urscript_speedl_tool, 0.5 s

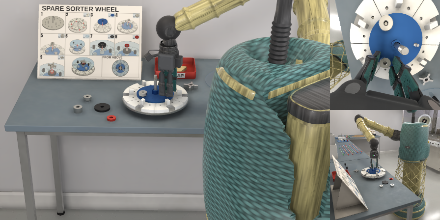R 26 877 1792, 1 100 0, 27 0 96, 34. Base. Camera 958, 1 47 88, 100 -2 0

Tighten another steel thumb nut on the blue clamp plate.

speedl(in_tool([0.001, 0.000, 0.001, 0.00, 0.00, -0.01]), a=5)
rq_move(254)
set_base([0.000, 0.000, 0.000])
